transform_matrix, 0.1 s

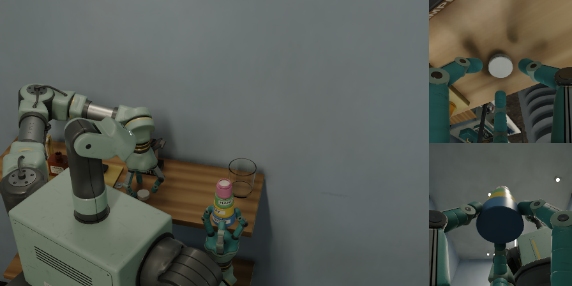R 373 -100 159, 1 0 100, -80 59 0, 52, tips 0 -35 146, 30 16 146, -30 17 146. L 452 227 39, 0 0 -100, 37 -93 0, 54, tips 0 35 146, 30 -18 146, -31 -18 146. Base. Camera -537 -597 1165, 69 40 -60, 53 -85 3
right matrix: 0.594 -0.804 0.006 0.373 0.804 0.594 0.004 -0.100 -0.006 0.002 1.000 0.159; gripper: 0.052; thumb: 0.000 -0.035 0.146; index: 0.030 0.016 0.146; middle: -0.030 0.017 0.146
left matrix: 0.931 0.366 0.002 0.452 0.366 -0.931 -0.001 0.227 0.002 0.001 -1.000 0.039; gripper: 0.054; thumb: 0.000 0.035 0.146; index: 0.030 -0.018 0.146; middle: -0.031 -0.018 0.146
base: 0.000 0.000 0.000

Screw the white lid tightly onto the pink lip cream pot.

right gripper: 0.037; thumb: -0.001 -0.013 0.139; index: 0.009 0.002 0.137; middle: -0.006 0.000 0.135
left matrix: 0.931 0.366 0.002 0.452 0.366 -0.931 -0.001 0.227 0.002 0.002 -1.000 0.021; gripper: 0.047; thumb: 0.000 0.031 0.146; index: 0.026 -0.016 0.146; middle: -0.027 -0.016 0.146
